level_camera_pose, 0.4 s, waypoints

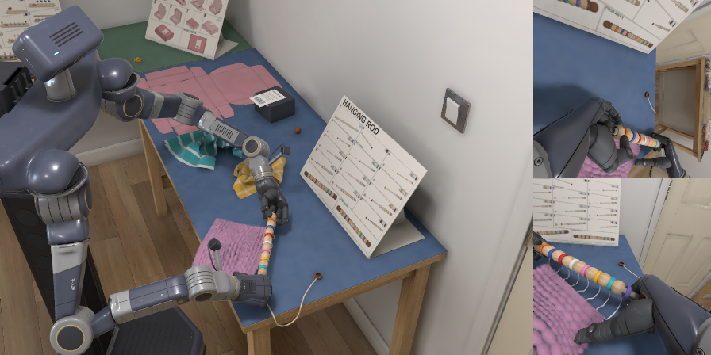R -46 1166 968, 8 87 49, 100 -9 -1, 35, tips 60 -13 115, 20 41 63, 5 33 87, -10 37 59, -15 24 69. L -10 1099 1157, -18 11 -98, -62 -78 2, 8, tips 18 -30 107, 19 -61 108, 6 -45 64, -10 -42 57, -21 -41 52. Base. Camera 1953, -1 63 78, 100 2 0
R489792492508587549600491499035t500500500i500500500m500500500r500500500l500500500 L498775539482511402438422502008t500500500i500500500m500500500r500500500l500500500 B500500500

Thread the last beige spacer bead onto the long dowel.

R486792496507587550600491503036t500500501i500500499m500500501r499503498l502500499 L493775542483511402438422502000t500498498i501505499r500501500l501500500 B516502486
